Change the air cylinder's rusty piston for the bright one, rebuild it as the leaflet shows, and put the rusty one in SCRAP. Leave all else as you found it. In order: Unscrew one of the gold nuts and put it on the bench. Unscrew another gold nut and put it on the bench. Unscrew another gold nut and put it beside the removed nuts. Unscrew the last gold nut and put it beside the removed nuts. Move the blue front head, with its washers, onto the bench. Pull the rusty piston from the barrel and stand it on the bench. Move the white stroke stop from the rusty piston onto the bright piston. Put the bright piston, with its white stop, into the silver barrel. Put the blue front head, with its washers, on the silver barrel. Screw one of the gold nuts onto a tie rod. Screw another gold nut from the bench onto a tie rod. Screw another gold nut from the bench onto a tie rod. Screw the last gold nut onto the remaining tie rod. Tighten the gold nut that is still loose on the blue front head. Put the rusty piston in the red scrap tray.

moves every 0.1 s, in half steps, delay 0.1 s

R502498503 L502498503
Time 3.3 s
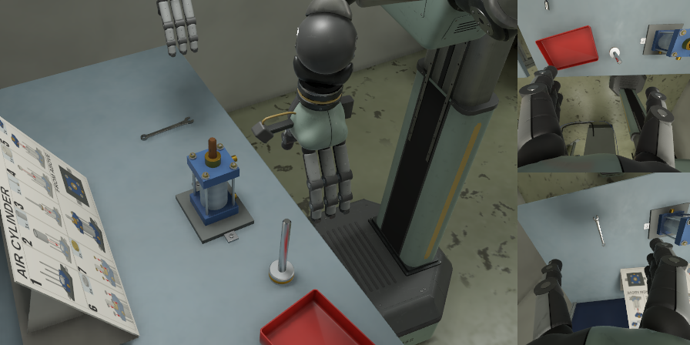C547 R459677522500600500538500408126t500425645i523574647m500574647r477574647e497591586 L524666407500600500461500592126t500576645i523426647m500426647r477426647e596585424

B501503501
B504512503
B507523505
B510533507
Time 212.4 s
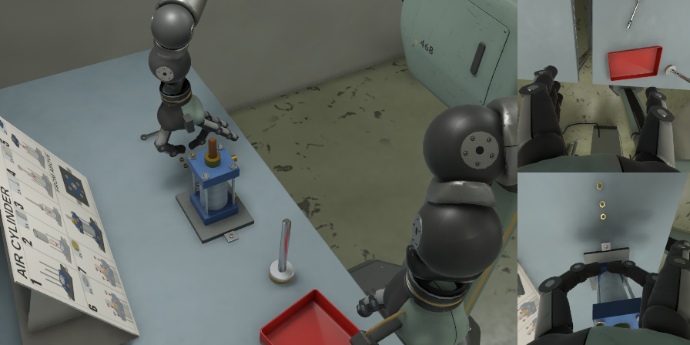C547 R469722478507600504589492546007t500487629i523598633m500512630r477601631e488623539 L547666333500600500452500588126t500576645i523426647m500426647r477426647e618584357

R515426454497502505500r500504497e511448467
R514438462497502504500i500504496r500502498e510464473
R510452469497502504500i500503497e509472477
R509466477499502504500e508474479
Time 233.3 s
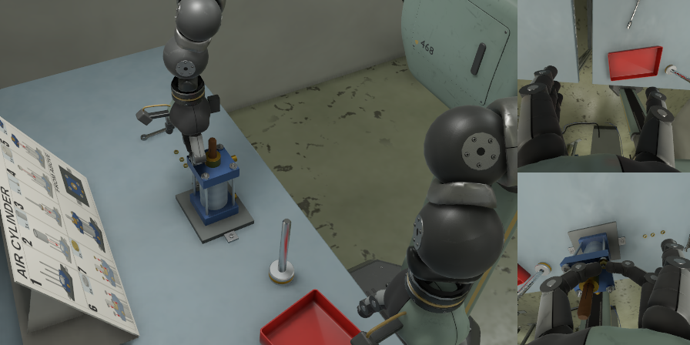C547 R473711463500600500456500590004t500488629i523585642m500510631r477589640e492608529 L548666333500600501452500588126t500576645i523426647m500426647r477426647e618584357

Ri500495502r500499500
hold
Rt500506496m500490494
Rt500502499i500501500m500496499r500501500
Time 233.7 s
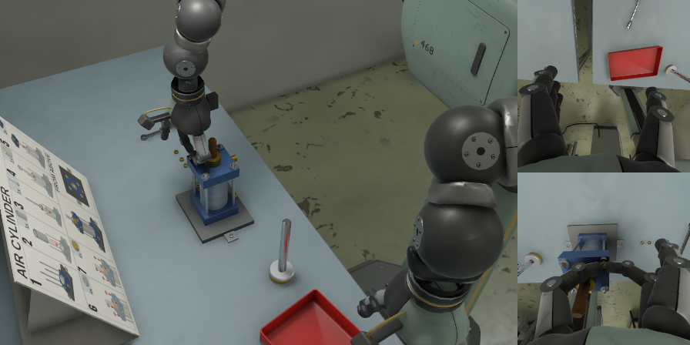C547 R473711463500600500448500586004t500488629i523579644m500510631r477589640e492608528 L548666333500600501452500588126t500576645i523426647m500426647r477426647e618584357

R504500501500510500500t500499500i500502499m500501500r500499501
R504500501500544500500r500500501
R502500502500578500500t500498500m500501500r500501500
R502500502500594500500t500498500m500501500
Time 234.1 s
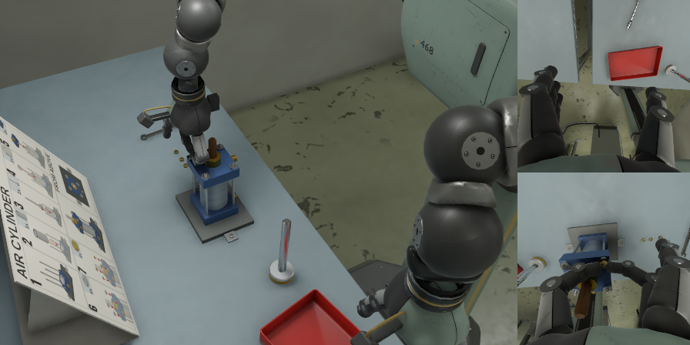C547 R473711463500600500461500592005t500488629i523580644m500511631r477589640e491609529 L548666333500600501452500588126t500576645i523426647m500426647r477426647e618584357

R502498502500596500500t500498500m500501500
R502498502500596500500t500499500m500501500
R502498502500590500500i500503499m500501500r500502499
R500498502500554502500i500510495r500507495
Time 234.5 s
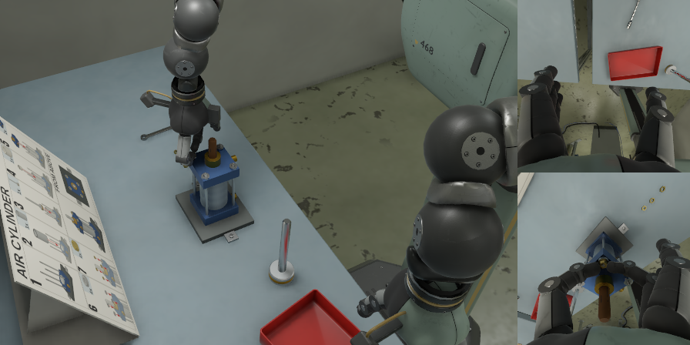C547 R473711463500600500533500595008t500486629i523581643m500512631r477590639e490614530 L548666333500600501452500588126t500576645i523426647m500426647r477426647e618584357

Ri500513492r500508493
R502500500500502500500i500513491
Ri500511492r500504497
R502498502t500502500i500510493m500498500r500507494
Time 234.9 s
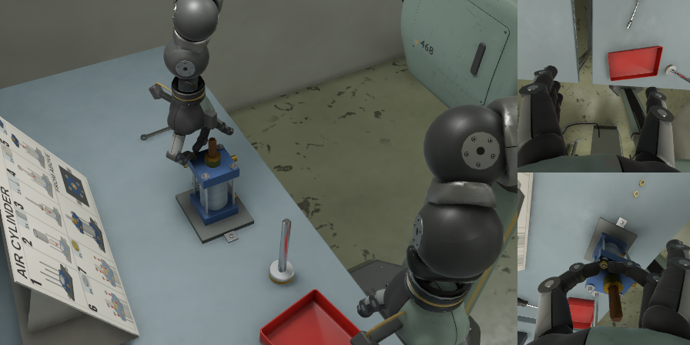C547 R473712463500600500554500584009t500486629i523593636m500513631r477595635e489616531 L548666333500600501452500588126t500576645i523426647m500426647r477426647e618584357

Rt500505500m500494500
hold
Rt500505500m500500499
Rt500501498m500496497
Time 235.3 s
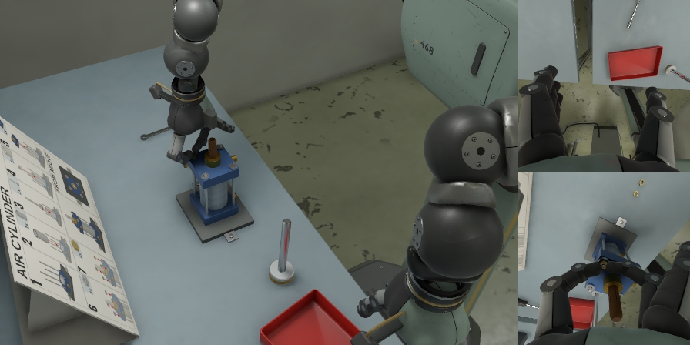C547 R473711463500600500554500584004t500488629i523603629m500511632r477599632e489616531 L548666333500600501452500588126t500576645i523426647m500426647r477426647e618584357

Rt500502497i500497503m500493495r500501499
R502500502500494500500i500495504m500493497r500499501
R502500502500460500500t500503498i500495504m500493497r500498501
R502500502500422500500t500504498i500495504m500492497r500498502e504484489
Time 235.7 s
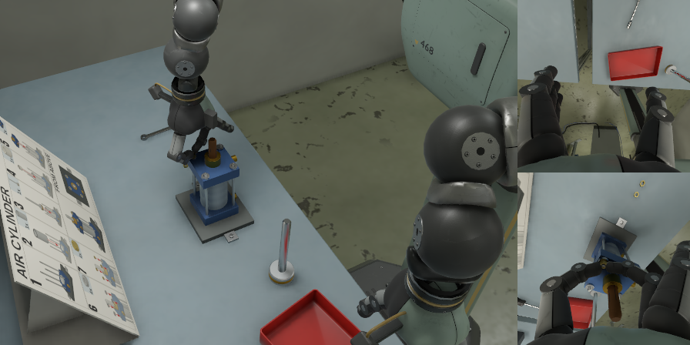C547 R473711463500600500549500587004t500488629i523599632m500510630r477598633e489616531 L548666333500600501452500588126t500576645i523426647m500426647r477426647e618584357

R502500500500406500500i500494505m500492496r500497502
R502500500500402500500t500505497i500494505m500491496r500494504
R502500500498402500500
R502500500498408500500t500506496i500499501m500490494r500493504e506480491
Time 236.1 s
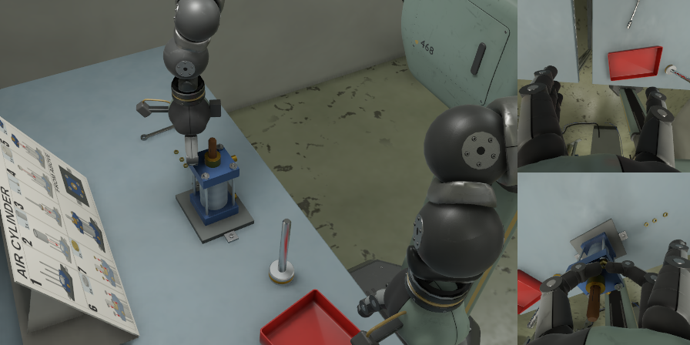C547 R473711463500600500480500598004t500488629i523593637m500510631r477593637e490612529 L548666333500600500452500588126t500576645i523426647m500426647r477426647e618584357

R502500502500444502500i500499500m500489494r500493504
Rt500507496i500499501m500488494r500493504
R502500500500498500500t500508495i500498501m500488493r500494503
Rr500494503
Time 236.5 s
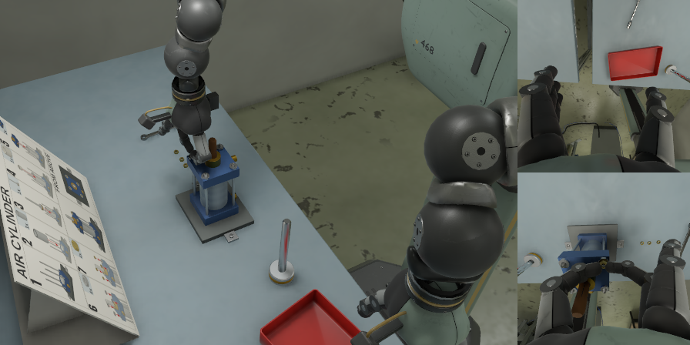C547 R473711463499600500448500585004t500488629i523589640m500510631r477586641e491609529 L548666333500600501452500588126t500576645i523426647m500426647r477426647e618584357

Rt500506497i500501500m500490495r500497502
R502500502500502500500t500502499m500496499r500501500
R502500500500512500500t500499500m500501500r500504498
R504500501500550500500r500503498
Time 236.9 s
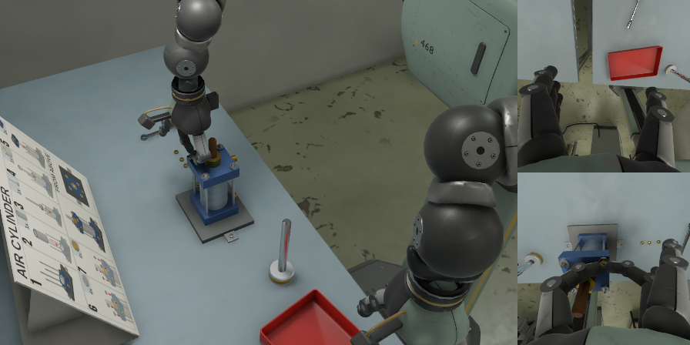C547 R473711463500600500449500586004t500488629i523588640m500510631r477583643e491609529 L548666333500600501452500588126t500576645i523426647m500426647r477426647e618584357

R504500503500588500500t500498500m500501500
R502500502500604500500t500498500m500501500
R502500502500608500500
R502498502500610500500e496518501
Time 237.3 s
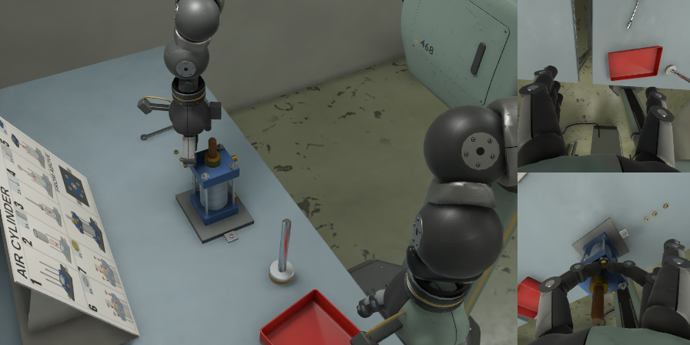C547 R473711463500600500512500599007t500487629i523589640m500512631r477585641e490612530 L548666333500600501452500588126t500576645i523426647m500426647r477426647e618584357

R502498502500608500500
R502498502500610500500i500505496r500507496e499502496
R502500502500600500500i500509493r500510494
R502498500500562500500i500510492r500510493
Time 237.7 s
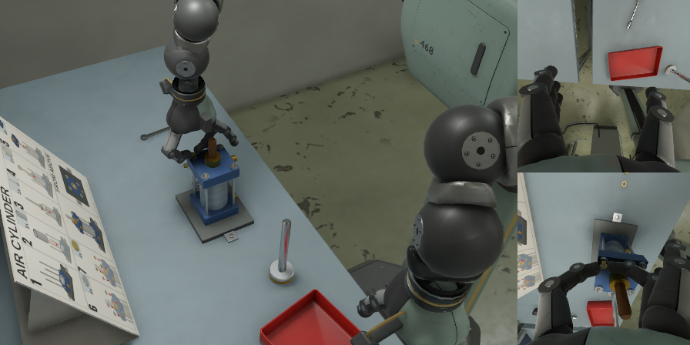C547 R473711463500600500581500558008t500486629i523591638m500512631r477589639e490615531 L548666333500600500452500588126t500576645i523426647m500426647r477426647e618584357

R502500502500522500500i500508494r500509493
Ri500505496r500507494
Ri500503498r500505497
Rt500502500i500501499m500498500r500504497
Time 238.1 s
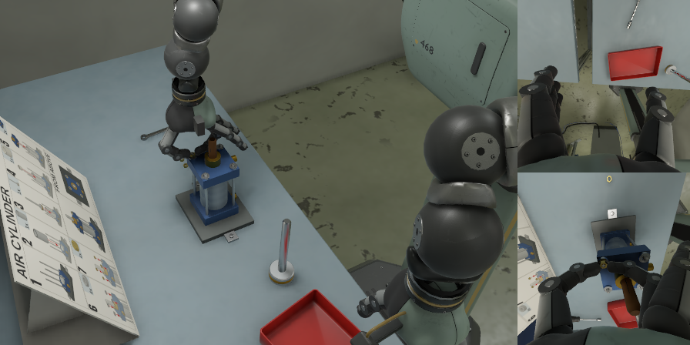C547 R473712463500600500591500542008t500486629i523601630m500512631r477599631e489616531 L548666333500600501452500588126t500576645i523426647m500426647r477426647e618584357

Rt500505500m500495500
Rm500495500
Rt500501499m500498498
R502500502t500502498i500498502m500494496r500497502
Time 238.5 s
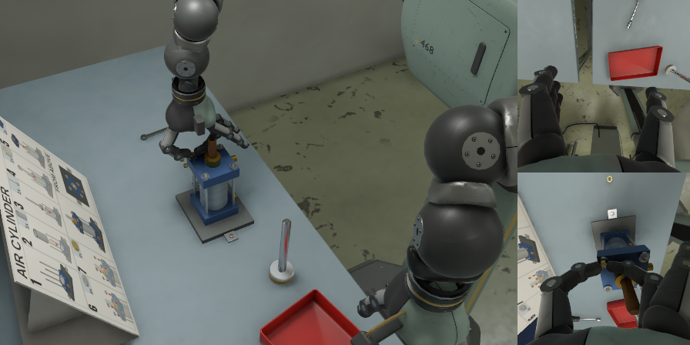C547 R473711463500600500591500542005t500488630i523602629m500511632r477602629e489616531 L548666333500600501452500588126t500576645i523426647m500426647r477426647e618584357

Rt500502497i500496503r500495504
R502500502500492500500t500504498i500496504m500493497e501496494
R502498502500454500500i500496504m500493496r500497503e504486493
R502498502500412500500t500505497i500494505m500492496r500496503
R502500502498394500500i500496503m500491495r500494504
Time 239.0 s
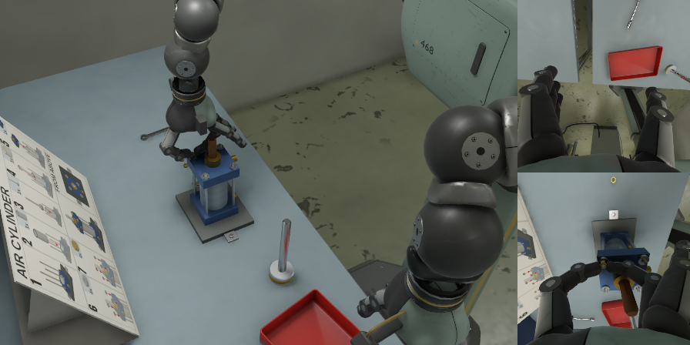C547 R473711463500600500583500556005t500488629i523599633m500511631r477598633e490614530 L548666333500600501452500588126t500576645i523426647m500426647r477426647e618584357

R502500502498390500500t500506497i500497502m500490495r500493505
R502498502500390500500e508478483
R502498500500390500500t500507496i500500499m500489494r500495504
R502500500500388502500i500501499m500488493r500493504
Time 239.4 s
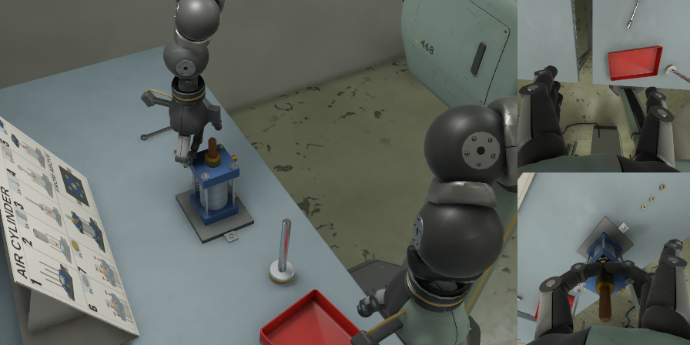C547 R473711463500600500516500599005t500488629i523591639m500510631r477591638e491610529 L548666333500600500452500588126t500576645i523426647m500426647r477426647e618584357

R502500500498398502500t500508495i500501499m500487492r500493504e501498494
R502500502500438500500i500501499r500494503
R502500502500478500500r500494503
hold
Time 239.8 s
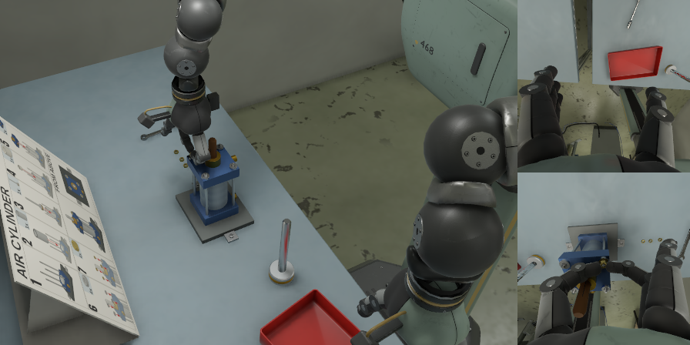C547 R473711463500600500449500586005t500488629i523586642m500511631r477584642e492608528 L548666333500600500452500588126t500576645i523426647m500426647r477426647e618585357

Ri500504498r500496502
Rt500506496i500503498m500490494r500498501
R502500500500502500500t500502499i500501500m500496499r500501500
R502500500500510500500t500499500i500498501m500501500r500502499
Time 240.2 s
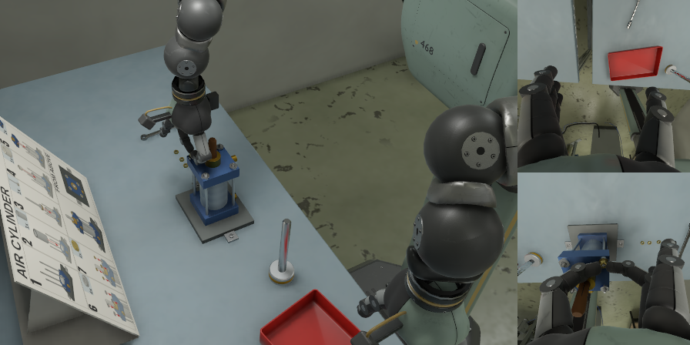C547 R473711463500600500448500586005t500488629i523587641m500511631r477579644e492608528 L548666333500600500452500588126t500576645i523426647m500426647r477426647e618584357

R502500502500544500500
R502500502500578500500t500498500m500501500
R502500502500594500500m500501500
R500498502500596500500i500506497m500501500r500503498
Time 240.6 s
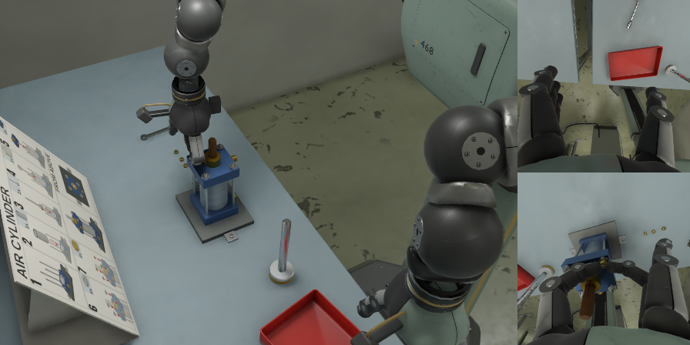C547 R473711463500600500478500598007t500487629i523582644m500512631r477581644e491610529 L548666333500600501452500588126t500576645i523426647m500426647r477426647e618584357

R502498502500596500500
R502498502500596500500i500508495r500508495
R502498502500596500500i500510494r500513492
R502498502500590500500i500509494r500514491e501496494
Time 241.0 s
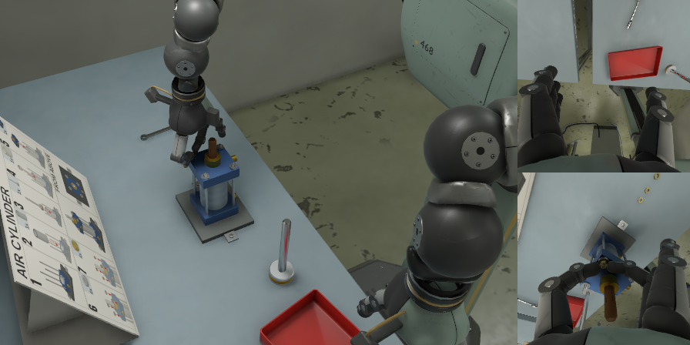C547 R473711463500600500549500587009t500486629i523587641m500512631r477584641e490615531 L548666333500600501452500588126t500576645i523426647m500426647r477426647e618584357

R502500502500556500500r500512492
Ri500505496
R502498502500502500500i500506495r500504496
Ri500506495r500502498
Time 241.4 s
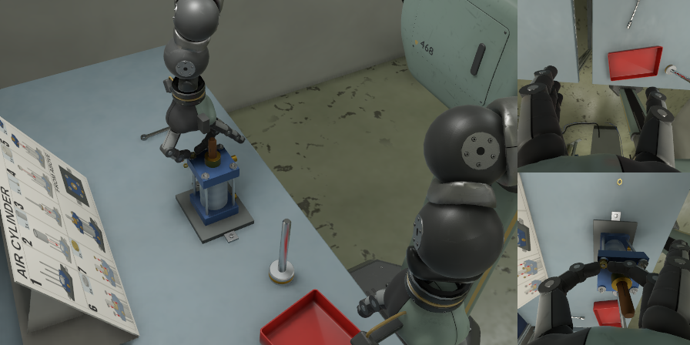C547 R473711463500600500581500559009t500486629i523596635m500512631r477600631e490614531 L548666333500600501452500588126t500576645i523426647m500426647r477426647e618585357

Rt500502500i500505495m500497500
Rt500505500m500494500
hold
Rt500505500m500499499
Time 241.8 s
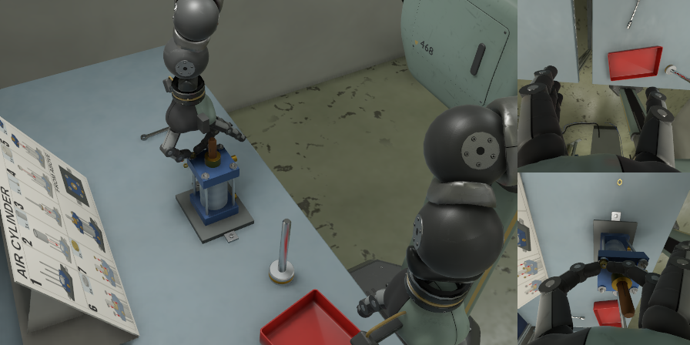C547 R473711463500600500581500559005t500488629i523600632m500511632r477602629e490614531 L548666333500600501452500588126t500576645i523426647m500426647r477426647e618585357

Rt500501498i500503497m500495496
Rt500502497i500502498m500493495r500496503
R502502502500494500500i500501499m500493496r500494505
R502500502500460500500t500503498i500500499r500494505e502492492
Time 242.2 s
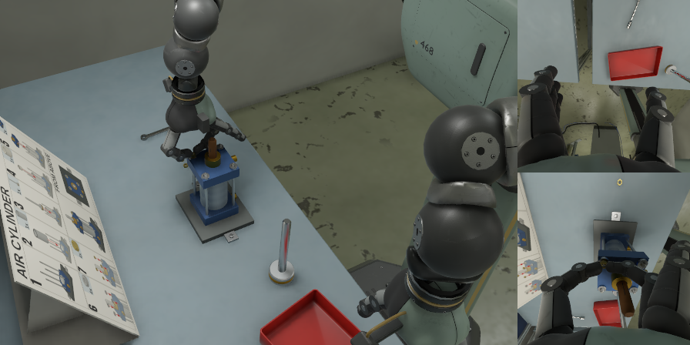C547 R473711463500600500581500559004t500488629i523598633m500510631r477602630e490614531 L548666333500600501452500588126t500576645i523426647m500426647r477426647e618585357

R502498502500422500500t500504498i500499500m500492497r500495504
R502498500500406500500t500504497i500499500m500492496r500494505
R502500500498402500500t500505497i500501500m500491496r500493505e506480489
R502500500498402500500i500501499m500491495r500493504
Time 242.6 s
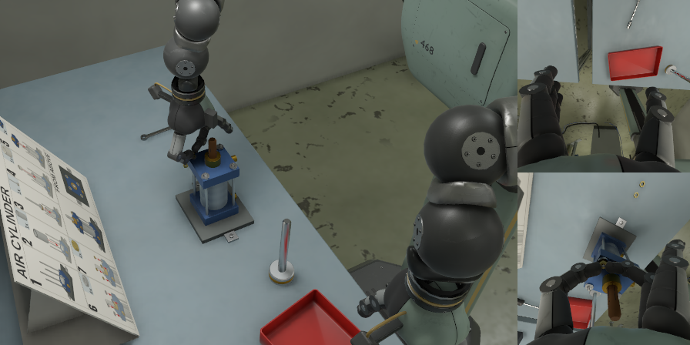C547 R473711463500600500544500590004t500488629i523592638m500510631r477595635e490612530 L548666333500600501452500588126t500576645i523426647m500426647r477426647e618584357

R502500500500402502500t500506496i500501499m500490494r500496503
R502500500500402500500i500497502m500489494r500495503e501498494
R502500500500408500500t500507496i500494504m500488494r500494503
R502500500498444500500t500507495i500494504m500487493r500496502
